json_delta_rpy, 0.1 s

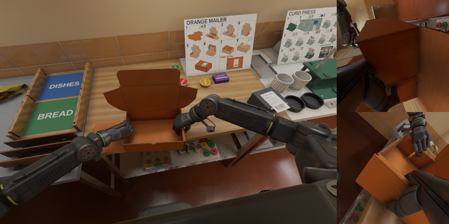R 434 -126 20, 0 1 -100, 11 99 1, 3, tips 14 31 104, 22 47 105, 3 47 104, -10 47 102, -23 47 92. L 493 107 49, 84 -18 -52, 16 98 -7, 0, tips 13 -34 90, 16 -46 92, 5 -38 52, -9 -36 47, -18 -35 42. Base. Head -10 54. Camera 125 -12 624, 58 -10 -81, -17 -98 0

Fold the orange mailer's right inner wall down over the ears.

{"right": {"position": {"x": 0.3, "y": 0.2, "z": -1.9}, "rotation": {"roll": 1.3, "pitch": 0.0, "yaw": 0.1}, "grip": 0.00, "thumb": {"thumb_x": -0.7, "thumb_y": -0.7, "thumb_z": 1.1}}}
